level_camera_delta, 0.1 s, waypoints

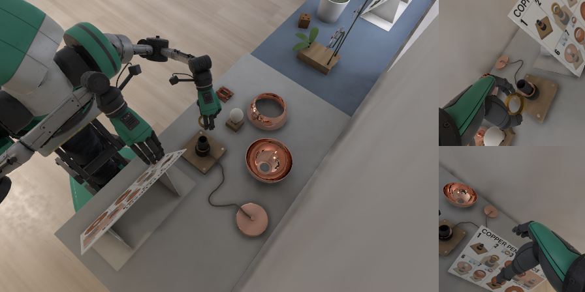R -165 736 378, 0 100 0, 78 0 -63, 96, tips 15 -12 123, 21 106 124, 4 106 125, -13 107 122, -28 104 102. L 5 942 591, 0 100 1, -35 -1 94, 51, tips 15 -14 124, 24 -80 126, 6 -80 125, -10 -43 56, -22 -42 51. Base. Camera 1100, 6 89 45, 100 -6 0

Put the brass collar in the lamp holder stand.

R500500500500500500500 L497511447499500500486t500488499i499505499m500507499r500500500l500500500 B500499500
